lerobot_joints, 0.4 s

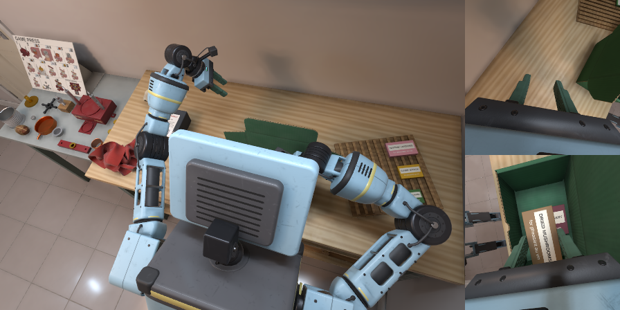R joints 129 40 -79 116 -72 79 -14, 437 -73 131, -1 39 -92, 100 3 0, 56. L joints 129 23 -51 44 -91 101 -45, 691 214 252, 19 -52 -83, -94 -34 0, 46. Torso joints 333. Base. Camera 68 -144 1034, 41 27 -87, 30 -94 -15
{"right_j1.pos": 129.3, "right_j2.pos": 39.6, "right_j3.pos": -79.1, "right_j4.pos": 115.9, "right_j5.pos": -72.5, "right_j6.pos": 78.9, "right_j7.pos": -13.6, "right_grip.pos": 51, "left_j1.pos": 128.9, "left_j2.pos": 23.2, "left_j3.pos": -50.6, "left_j4.pos": 43.7, "left_j5.pos": -91.1, "left_j6.pos": 101.0, "left_j7.pos": -45.5, "left_grip.pos": 42, "t1.pos": 333.4, "forward.pos": 0.0, "left.pos": 0.0, "turn_left.pos": 0.0}

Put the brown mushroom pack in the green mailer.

{"right_j1.pos": 130.2, "right_j2.pos": 34.7, "right_j3.pos": -80.5, "right_j4.pos": 114.3, "right_j5.pos": -74.5, "right_j6.pos": 76.9, "right_j7.pos": -8.7, "right_grip.pos": 42, "left_j1.pos": 128.8, "left_j2.pos": 23.2, "left_j3.pos": -50.6, "left_j4.pos": 43.7, "left_j5.pos": -91.1, "left_j6.pos": 100.9, "left_j7.pos": -45.5, "left_grip.pos": 42, "t1.pos": 333.7, "forward.pos": 0.0, "left.pos": 0.0, "turn_left.pos": 0.0}
